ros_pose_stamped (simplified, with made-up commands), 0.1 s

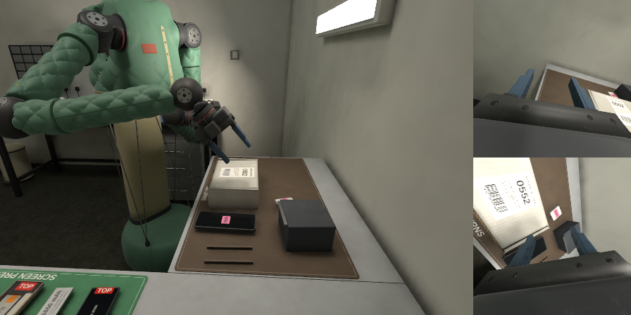R 853 -237 999, 51 39 -77, 61 46 64, 70. L 557 9 991, 75 66 -9, 66 -75 5, 69. Base. Camera 1308 -764 1263, -60 70 -38, 76 65 0
right_pose: {position: {x: 0.8526, y: -0.2371, z: 0.9988}, orientation: {x: 0.420, y: 0.840, z: 0.306, w: 0.153}}
right_gripper: {position: 0.0702}
left_pose: {position: {x: 0.5572, y: 0.0094, z: 0.9913}, orientation: {x: -0.685, y: -0.278, z: -0.636, w: 0.220}}
left_gripper: {position: 0.0695}
base: {forward: 0.0000, left: 0.0000, turn_left: 0.000}

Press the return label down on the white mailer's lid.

right_pose: {position: {x: 0.8733, y: -0.2931, z: 1.0258}, orientation: {x: 0.420, y: 0.841, z: 0.306, w: 0.152}}
left_pose: {position: {x: 0.5573, y: 0.0095, z: 0.9909}, orientation: {x: -0.685, y: -0.279, z: -0.636, w: 0.220}}
